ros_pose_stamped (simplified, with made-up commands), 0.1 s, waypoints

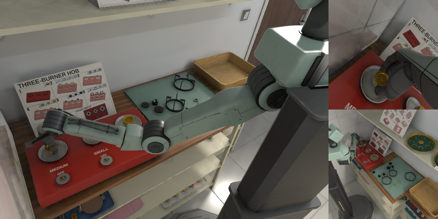R 327 723 114, 0 0 -100, 89 46 0, 43, tips 20 24 148, 31 87 150, 8 86 150, -13 52 67. Base. Camera -385 467 909, 72 -23 -65, -22 -97 9
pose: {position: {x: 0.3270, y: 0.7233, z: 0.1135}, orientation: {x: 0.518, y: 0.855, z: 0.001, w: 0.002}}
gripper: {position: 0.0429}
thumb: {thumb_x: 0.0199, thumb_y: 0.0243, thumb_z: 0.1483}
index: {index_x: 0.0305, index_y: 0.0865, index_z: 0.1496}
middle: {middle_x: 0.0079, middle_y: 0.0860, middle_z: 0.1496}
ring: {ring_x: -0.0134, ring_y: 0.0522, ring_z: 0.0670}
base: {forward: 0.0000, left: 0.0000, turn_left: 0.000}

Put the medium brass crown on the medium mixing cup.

pose: {position: {x: 0.3274, y: 0.7241, z: 0.1133}, orientation: {x: 0.521, y: 0.854, z: 0.001, w: 0.000}}
gripper: {position: 0.0447}
thumb: {thumb_x: 0.0199, thumb_y: 0.0234, thumb_z: 0.1483}
index: {index_x: 0.0305, index_y: 0.0875, index_z: 0.1496}
middle: {middle_x: 0.0079, middle_y: 0.0870, middle_z: 0.1496}
ring: {ring_x: -0.0134, ring_y: 0.0523, ring_z: 0.0670}
base: {forward: 0.0003, left: 0.0000, turn_left: 0.001}
